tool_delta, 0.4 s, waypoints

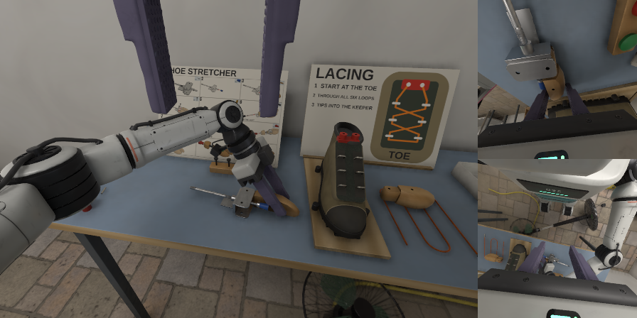R -17 49 147, 0 100 0, -100 0 8, 62. L 109 406 376, 53 83 -19, 32 1 95, 44. Base. Head 4 36. Camera 426, 0 58 81, 100 0 0

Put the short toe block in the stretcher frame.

R481469520500500512500 L486498473500501500500 B500500500
